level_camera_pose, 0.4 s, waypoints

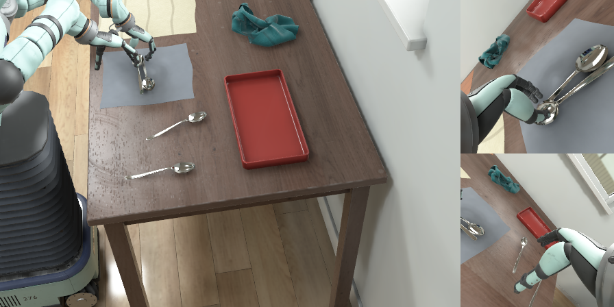R -341 964 1252, 0 100 0, 98 0 17, 81, tips 13 -10 103, 18 89 104, 3 90 105. L -336 1164 1544, -19 98 -8, -95 -20 -23, 26, tips 13 -20 105, 18 -58 105, 3 -58 106. Base. Camera 1192, -3 72 69, 100 5 0
R415741563500600500598500517081t500500500i500500500m500500500 L416791636481598492405480477026t500500500i500500500m500500500 B500500500

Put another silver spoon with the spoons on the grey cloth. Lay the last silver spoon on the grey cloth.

R414741562496600504599504514081 L420779633490599500401490494025
